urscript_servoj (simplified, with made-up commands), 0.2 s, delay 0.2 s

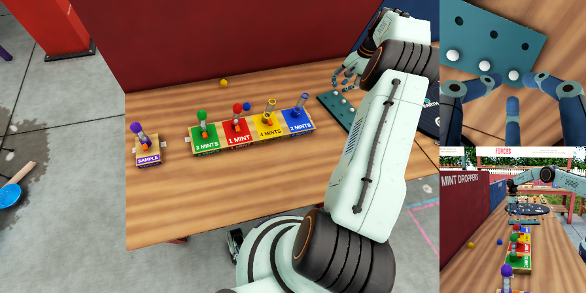R joints 41 62 42 5 71 -44, 506 -455 79, -1 1 -100, 100 2 -1, 30, tips 0 -23 147, 20 11 147, -20 11 146. Torso joints 292. Base. Head -14 62. Camera 34 194 685, 45 -11 -88, -24 -97 0
servoj([0.7207, 1.0827, 0.7406, 0.0857, 1.2405, -0.7635])
rq_move(201)
set_thumb([0.000, -0.023, 0.147])
set_index([0.020, 0.011, 0.147])
set_middle([-0.020, 0.011, 0.146])
set_torso([0.292])
set_base([0.000, 0.000, 0.0000])
set_head([-0.2446, 1.0833])

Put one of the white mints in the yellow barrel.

servoj([0.7230, 1.1698, 0.5928, 0.0764, 1.2972, -0.7583])
set_index([0.020, 0.011, 0.146])
set_middle([-0.019, 0.011, 0.146])
set_base([0.000, 0.000, 0.0001])
set_head([-0.2421, 1.0835])
